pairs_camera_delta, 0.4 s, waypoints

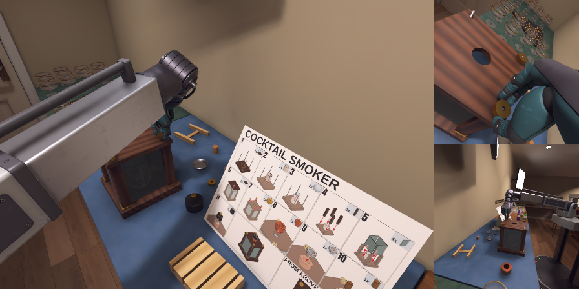R -158 -33 720, 3 82 56, -62 -43 66, 26, tips 15 27 122, 24 68 123, 6 67 123, -8 32 78, -18 32 70. Base. Camera 1457, -2 -83 -56

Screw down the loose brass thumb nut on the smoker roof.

position x=+1 y=+0 z=+1 rotation rx=+0.3 ry=+12.9 rz=+8.8 grip=-19 thumb thumb_x=+2 thumb_y=+12 thumb_z=-4 index index_x=-1 index_y=-7 index_z=-1 middle middle_x=+0 middle_y=-6 middle_z=-2 ring ring_x=+0 ring_y=-1 ring_z=-3 little little_x=+1 little_y=-1 little_z=-3 | base forward=+0 left=+0 turn_left=+0.0
